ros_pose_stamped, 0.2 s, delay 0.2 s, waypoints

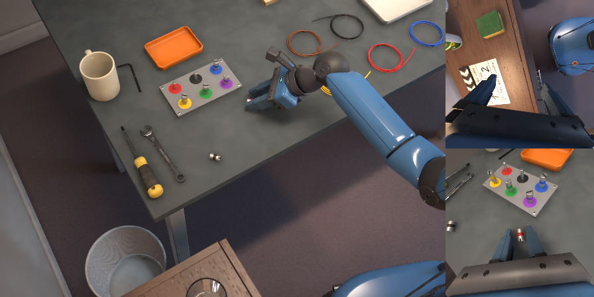R 120 -718 22, 39 -55 -74, -81 -58 0, 29. L 451 -77 150, 14 -17 -97, -80 56 -22, 94. Camera 624 -273 989, -32 -35 -88, -76 65 2
right_pose: {position: {x: 0.1204, y: -0.7177, z: 0.0216}, orientation: {x: 0.831, y: -0.425, z: 0.320, w: 0.164}}
right_gripper: {position: 0.0291}
left_pose: {position: {x: 0.4508, y: -0.0769, z: 0.1503}, orientation: {x: -0.454, y: 0.884, z: -0.111, w: 0.025}}
left_gripper: {position: 0.0940}

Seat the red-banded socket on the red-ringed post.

right_pose: {position: {x: 0.1215, y: -0.7199, z: 0.0195}, orientation: {x: 0.830, y: -0.425, z: 0.320, w: 0.165}}
left_pose: {position: {x: 0.4508, y: -0.0767, z: 0.1502}, orientation: {x: -0.454, y: 0.884, z: -0.107, w: 0.023}}
